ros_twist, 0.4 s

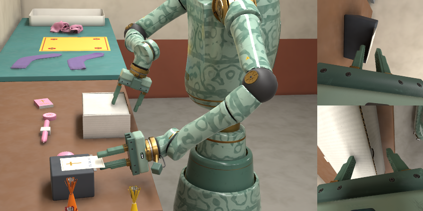R 377 9 82, 36 0 -93, -93 -1 -36, 75. L 477 458 78, 98 10 -15, 15 1 99, 25. Base. Camera 525 1687 667, -15 -93 -33, -99 15 3

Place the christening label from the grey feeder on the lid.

right_twist: {linear: {x: 0.001, y: 0.000, z: -0.009}, angular: {x: 0.00, y: 0.00, z: 0.00}}
right_gripper: {position: 0.075}
left_twist: {linear: {x: 0.004, y: 0.002, z: -0.001}, angular: {x: 0.00, y: 0.00, z: 0.00}}
left_gripper: {position: 0.025}
cmd_vel: {linear: {x: 0.000, y: 0.000}, angular: {z: 0.000}}
